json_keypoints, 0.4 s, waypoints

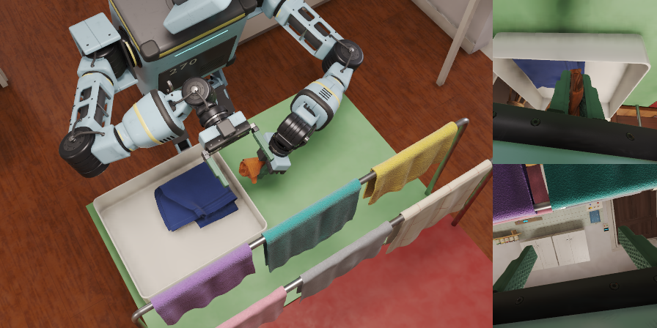R 606 -124 1271, 96 2 -26, -2 100 -2, 110. L 473 -20 944, -13 -47 -87, 96 -27 0, 13. Base. Camera 1142 -399 2372, -43 22 -87, 52 85 -4
{"right": {"points": [489.8, -126.4, 1303.2, 607.1, -189.1, 1272.5, 603.9, -59.2, 1270.4]}, "left": {"points": [489.0, 37.2, 1048.3, 489.3, -24.3, 943.9, 457.2, -15.2, 943.8]}, "base": [0.0, 0.0, 0.000]}

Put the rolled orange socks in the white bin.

{"right": {"points": [489.9, -126.1, 1303.2, 607.1, -188.6, 1272.5, 604.0, -59.2, 1270.4]}, "left": {"points": [488.9, 37.5, 1048.4, 487.6, -23.5, 944.0, 458.8, -15.4, 943.9]}, "base": [0.0, -7.4, 0.000]}
